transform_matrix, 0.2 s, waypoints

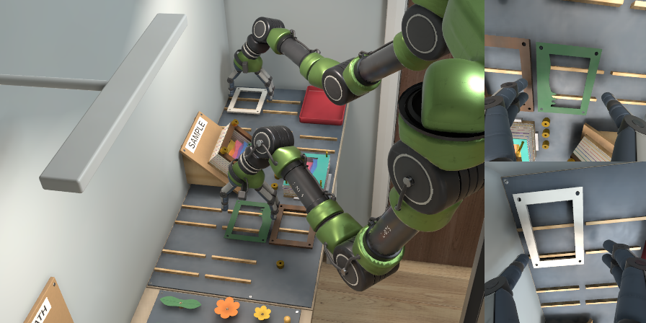R 610 -631 57, 0 1 -100, -100 -1 0, 113, tips 0 -65 145, 12 65 147, -12 65 147. L 493 -120 52, 0 0 -100, 100 1 0, 113, tips 0 66 145, 12 -64 147, -12 -65 147. Base. Camera 158 946 1128, 24 -74 -63, -97 -24 -8
right matrix: 0.014 -1.000 -0.005 0.610 -1.000 -0.014 0.006 -0.631 -0.006 0.005 -1.000 0.057; gripper: 0.113; thumb: 0.000 -0.065 0.145; index: 0.012 0.065 0.147; middle: -0.012 0.065 0.147
left matrix: -0.015 1.000 0.003 0.493 1.000 0.015 -0.002 -0.120 -0.002 0.003 -1.000 0.052; gripper: 0.113; thumb: 0.000 0.066 0.145; index: 0.012 -0.064 0.147; middle: -0.012 -0.065 0.147
base: 0.000 0.000 0.000

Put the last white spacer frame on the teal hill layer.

right matrix: 0.000 -1.000 -0.001 0.622 -1.000 0.000 0.001 -0.639 -0.001 0.001 -1.000 0.055
left matrix: -0.016 1.000 0.010 0.492 1.000 0.016 -0.008 -0.120 -0.008 0.009 -1.000 0.052; gripper: 0.112; thumb: 0.000 0.065 0.146
